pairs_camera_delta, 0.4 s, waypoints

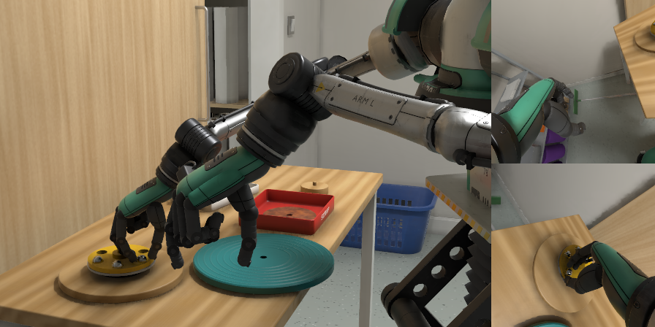R -180 155 1172, 1 95 32, -100 3 -7, 19, tips 15 30 124, 23 62 125, 7 66 125, -10 43 57, -22 41 52. L -40 106 771, 1 97 25, 100 -2 5, 40, tips 15 -9 124, 15 -85 126, 6 -44 74, -10 -40 66, -21 -39 60. Base. Camera 1292, -1 -97 -25

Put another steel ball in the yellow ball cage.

R: position x=-1 y=-10 z=-2 rotation rx=+0.2 ry=+1.0 rz=+0.1 grip=+9 thumb thumb_x=+0 thumb_y=-4 thumb_z=+0 index index_x=+1 index_y=+10 index_z=+1 middle middle_x=+0 middle_y=+0 middle_z=+0 ring ring_x=+0 ring_y=-1 ring_z=+3 little little_x=+0 little_y=-1 little_z=+3 | L: position x=+0 y=+0 z=+0 grip=+1 thumb thumb_x=+0 thumb_y=+0 thumb_z=+0 middle middle_x=+0 middle_y=+0 middle_z=+0 ring ring_x=+0 ring_y=+0 ring_z=+0 little little_x=+0 little_y=+0 little_z=+0 | base forward=+0 left=+0 turn_left=+0.0
